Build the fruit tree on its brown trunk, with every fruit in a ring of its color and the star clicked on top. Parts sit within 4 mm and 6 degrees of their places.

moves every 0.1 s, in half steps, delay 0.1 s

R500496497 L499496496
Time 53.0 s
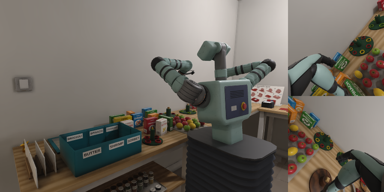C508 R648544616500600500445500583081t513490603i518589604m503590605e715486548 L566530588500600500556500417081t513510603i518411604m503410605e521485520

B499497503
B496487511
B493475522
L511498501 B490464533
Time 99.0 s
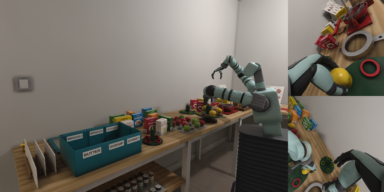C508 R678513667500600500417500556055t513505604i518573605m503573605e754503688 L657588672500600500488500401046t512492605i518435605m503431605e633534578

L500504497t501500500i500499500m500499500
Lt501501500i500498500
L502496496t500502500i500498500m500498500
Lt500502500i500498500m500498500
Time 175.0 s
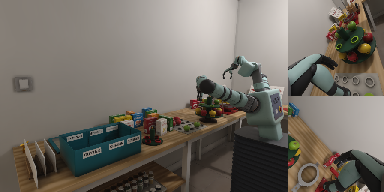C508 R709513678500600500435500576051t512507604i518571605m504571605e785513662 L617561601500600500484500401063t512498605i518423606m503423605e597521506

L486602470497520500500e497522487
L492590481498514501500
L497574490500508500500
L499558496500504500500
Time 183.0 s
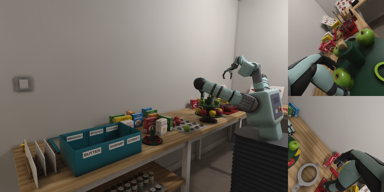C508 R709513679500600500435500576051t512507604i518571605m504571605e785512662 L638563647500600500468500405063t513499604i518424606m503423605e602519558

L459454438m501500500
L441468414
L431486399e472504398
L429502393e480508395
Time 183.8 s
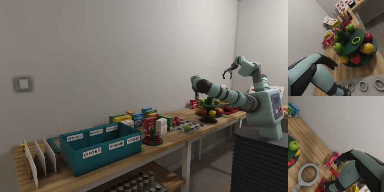C508 R709513679500600500435500576051t512507604i518571605m504571605e785512662 L612559610500600501468501405063t513499604i518423606m504423605e595520519

L432544397
L433550402
L437558406
L440564412
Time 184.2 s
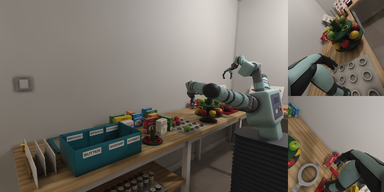C508 R709513678500600500435500576051t512507604i518571605m504571605e785512662 L597570588500600501468501405063t513499604i518423606m504423605e599525497

L449568423
L459570438
L471566456
L483556473498502501500
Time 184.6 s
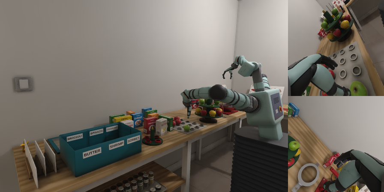C508 R709513678500600500435500576051t512507604i518571605m504571605e785512662 L587585573500600501468501405063t513499604i518423606m504423605e604526486

L493542485
L499528493498500501500
L502512499
hold
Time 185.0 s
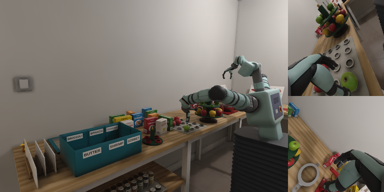C508 R709513679500600500435500576051t512507604i518571605m504571605e785512662 L585594570500600500467500405063t513499604i518423606m504423605e604527486

L502498499
hold
hold
L503508500
L503526500
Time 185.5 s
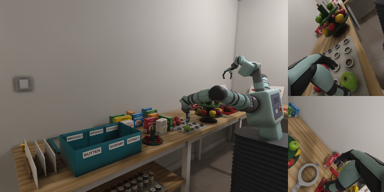C508 R709513678500600500435500576051t512507604i518571605m504571605e785512662 L585595570500600500468500405063t513499604i518423606m504423605e604527486

L503540500
L503546500t500498500m500502500
L502538499t500495500i500504500m500505500
L503524497t500495500
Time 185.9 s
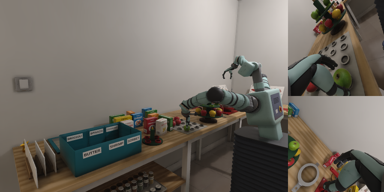C508 R709513679500600500435500576051t512507604i518571605m504571605e785512662 L585604571500600500467500405062t513498604i518423606m504424605e602530488

L503512497t500495500m500505500
Lt500495500i500504500m500505500
Lt500495500i500504500m500505500
Lt499500500m500505500
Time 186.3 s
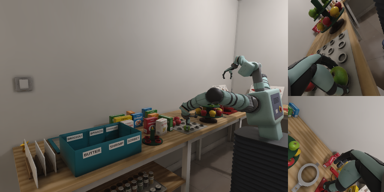C508 R709513678500600500435500576051t512507604i518571605m504571605e785512662 L585607570500600500467500405051t513493604i518428606m504430605e601531489

Li500504500m499500500
Lt500501500i500504500
Li500504500m500499500
Li500502500
Lt500495500m500502500
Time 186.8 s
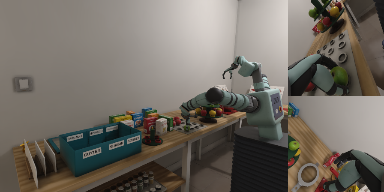C508 R709513679500600500435500576051t512507604i518571605m504571605e785512662 L585607570500600500467500405050t513494604i518432606m503431605e601531489

Lt500490499i500505499m500503499
L503496500t500487499i500507499m500504499
hold
L503496500t501488499i499509499m500506499
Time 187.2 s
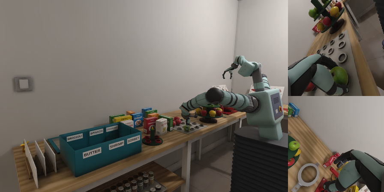C508 R709513679500600500435500576051t512507604i518571605m504571605e785512662 L585607570500600500467500405046t513491604i518433605m503432605e601531489

hold
Lt501488499
Li500508499m500505500
L502490499
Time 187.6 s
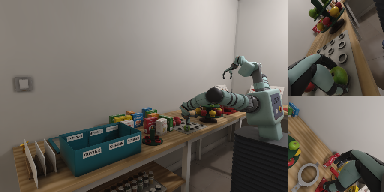C508 R709513679500600500435500576051t512507604i518571605m504571605e785512662 L585607571500600500467500405045t513491604i517434605m503433605e601531489

L503474500
L509456505
L521436516500504500500
L538424530500508500500
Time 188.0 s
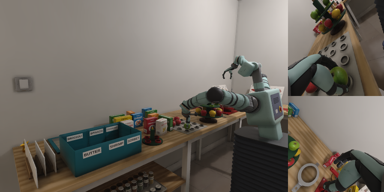C508 R709513678500600500435500576051t512507604i518571605m504571605e785512662 L586602571500600500468500405045t513491604i518434605m503433606e602529488

L557422546500514500500
L573428559500518500500e484492534
L581436565500520500500e477492548
L584442566502520499500e475494560
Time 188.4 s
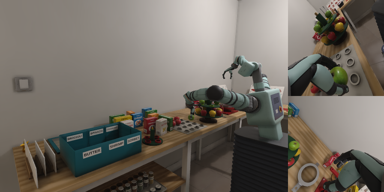C508 R709513678500600500435500576051t512507604i518571605m504571605e785512662 L597586581499600500459500409045t513491604i518434605m503433606e601527491

L585448567502520499500e474492572
L586452569502520499500e476490583
L587456570502520499500e479488590
L589460572502520499500e484490599
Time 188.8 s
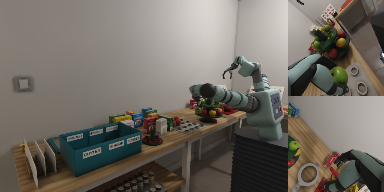C508 R709513678500600500435500576051t512507604i518571605m504571605e785512662 L616575596499600500445499416045t513491604i518434605m503433606e595525506

L589462572500520500500e492486606
L590466570500520500500e500484607
L589470569502520499500e509484604
L582476564502518499500e517486598
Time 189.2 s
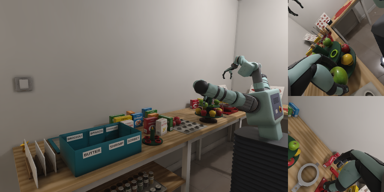C508 R709513679500600500435500576051t512507604i518571605m504571605e785513662 L635567612499600499433499426045t513491604i518434605m503433606e594521529

L570482556502512499500
L558490548502508499500
L546498537
L532508523502502499500
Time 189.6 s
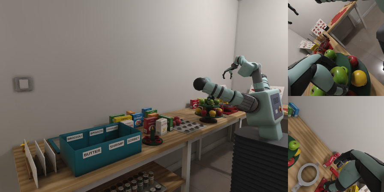C508 R709513679500600500435500576051t512507604i518571605m504571605e785513662 L651564626499600499425499434045t513491604i518434605m503433606e598518548

L516514510
L504514502
hold
L499498496503500500500
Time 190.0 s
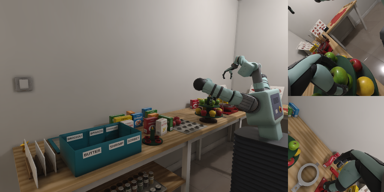C508 R709513679500600500435500576051t512507604i518571605m504571605e785513662 L656567630500600499425499434045t513491604i518434605m503433606e600519553

hold
hold
L500498497
hold
L497498497
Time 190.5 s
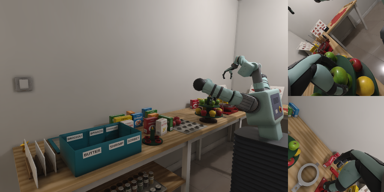C508 R709513679500600500435500576051t512507604i518571605m504571605e785513662 L656567629500600500425500434045t513491604i518434605m503433606e600520553

Lt499487499m501505499
L499498496
hold
hold
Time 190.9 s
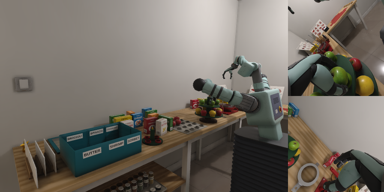C508 R709513679500600500435500576051t512507604i518571605m504571605e785513662 L655567629500600500425500434045t512491604i518434605m504433606e599520553

L503502497t501489499i499507499m500504499
L503506497t501495500i500503500m500502500
Lt500501500i500499500m500499500
hold
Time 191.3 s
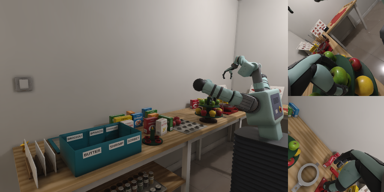C508 R709513679500600500435500576051t512507604i518571605m504571605e785513662 L656568629500600500425500434046t512492604i518434605m504433605e599520553

Lt500501500i500498500m500498500
Lt500502500i500497500m500497500
Lt500504500i500495500m500495500
Lt500502500i500494500m500495500
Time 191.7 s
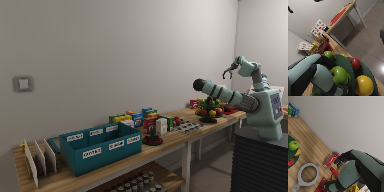C508 R709513679500600500435500576051t512507604i518571605m504571605e785513662 L656568629500600500425500434051t512494604i518431605m504430606e599520553

hold
L500496497t501500500
L499482496
L496464495
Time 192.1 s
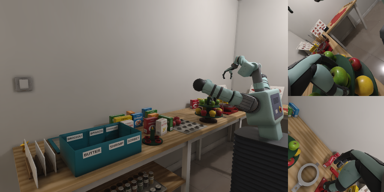C508 R709513679500600500435500576051t512507604i518571605m504571605e785513662 L656568629500600500425500434057t512496604i518426605m504426606e599520553

L482452484500498500500
L463446468500494500500t500497500i500502500m500502500e493478454
L436450449500488500500t500494500i500505500m500505500e485482426
L416458434500480500500e483492408
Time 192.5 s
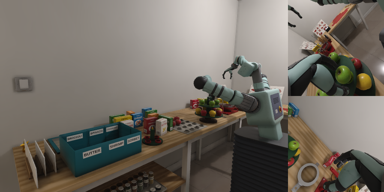C508 R709513679500600500435500576051t512507604i518571605m504571605e785513662 L650558625500600500427500432055t513495604i518427605m504426606e599516547

L406470428500472500500t500495500i500505500m500505500e485500395
L403478427499464498500t500496500i500502500m500501500e494502393
L402484426497460500500t500499500m500502500
L402488426498460501500t500498500i500502500
